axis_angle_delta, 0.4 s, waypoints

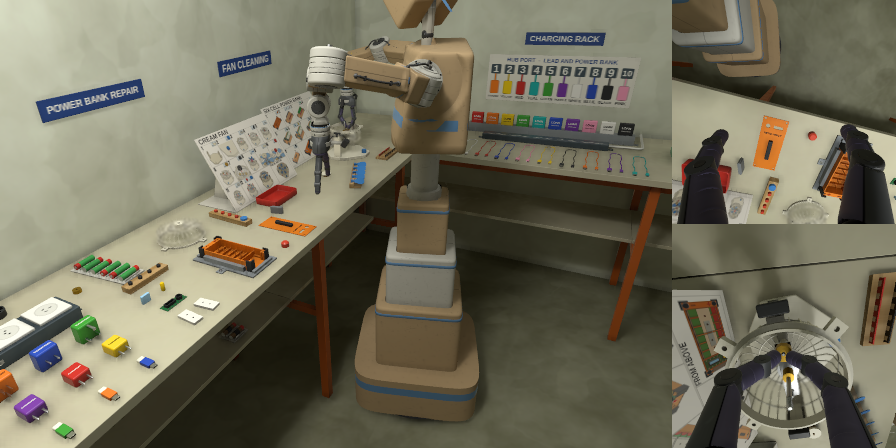R 388 -603 983, 0 0 -100, -91 42 0, 4, tips 0 -11 146, 0 10 147. L 314 277 1049, 1 0 -100, 0 100 0, 126, tips 0 75 146, 0 -74 147. Base. Camera -4 1596 1587, 19 -87 -46, -98 -19 -4

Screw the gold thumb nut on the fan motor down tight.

right position: 0.1 0.0 0.0; rotation: -0.01 0.00 1.00 55.0; gripper: 0.4; thumb: 0.0 0.0 0.0; index: 0.0 0.1 -0.1
left position: 0.1 0.0 0.0
base: 0.0 0.0 0.0
